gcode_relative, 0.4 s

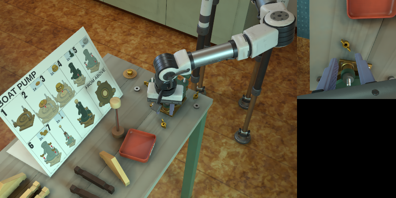R 759 -179 841, -11 -1 -99, 16 -99 0, 34. Camera 1557 1 1787, -65 -19 -74, -29 96 0

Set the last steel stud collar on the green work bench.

G91 G1 X-32.2 Y-1.0 Z37.3
